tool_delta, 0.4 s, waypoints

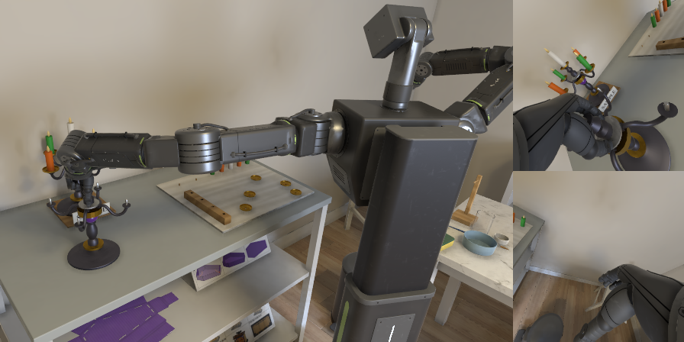R 557 359 1463, 0 100 0, -24 0 97, 81, tips 13 -10 103, 18 89 104, 3 90 105, -11 90 102, -24 88 86. L -403 540 920, 2 100 -2, 43 -2 -90, 29, tips 13 -18 104, 20 -60 105, 6 -60 105, -8 -33 54, -18 -33 48. Base. Camera 1543, 4 42 91, 100 -9 0

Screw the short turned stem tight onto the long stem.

R500500500500500500500 L501499497502500402499t500500500i500500500m500500500r500499501l501500501
